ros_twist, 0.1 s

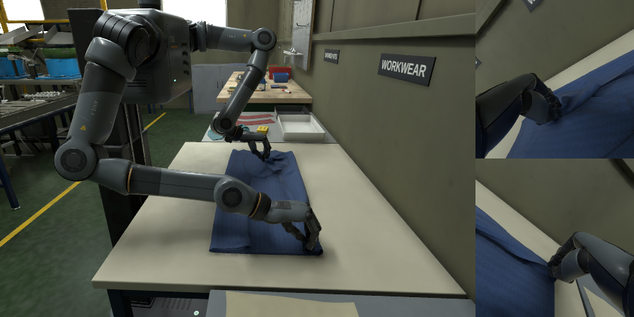R 510 -332 836, 46 2 -89, 89 6 46, 0, tips 15 38 124, 24 52 125, 6 52 125, -13 47 121. L 402 148 843, 42 3 -91, -87 -26 -41, 0, tips 16 -38 124, 24 -51 125, 6 -50 125, -13 -48 121. Base. Camera 404 -885 1268, -10 92 -39, 99 11 -1

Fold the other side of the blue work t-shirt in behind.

right_twist: {linear: {x: 0.000, y: 0.000, z: 0.000}, angular: {x: 0.00, y: 0.00, z: 0.00}}
right_gripper: {position: 0.000}
right_thumb: {thumb_x: 0.000, thumb_y: 0.000, thumb_z: 0.000}
right_index: {index_x: 0.000, index_y: 0.000, index_z: 0.000}
right_middle: {middle_x: 0.000, middle_y: 0.000, middle_z: 0.000}
right_ring: {ring_x: 0.000, ring_y: 0.000, ring_z: 0.000}
left_twist: {linear: {x: -0.008, y: -0.001, z: -0.015}, angular: {x: -0.01, y: -0.04, z: -0.01}}
left_gripper: {position: 0.000}
left_thumb: {thumb_x: 0.000, thumb_y: 0.000, thumb_z: 0.000}
left_index: {index_x: 0.000, index_y: 0.000, index_z: 0.000}
left_middle: {middle_x: 0.000, middle_y: 0.000, middle_z: 0.000}
left_ring: {ring_x: 0.000, ring_y: 0.000, ring_z: 0.000}
cmd_vel: {linear: {x: 0.000, y: 0.000}, angular: {z: 0.00}}
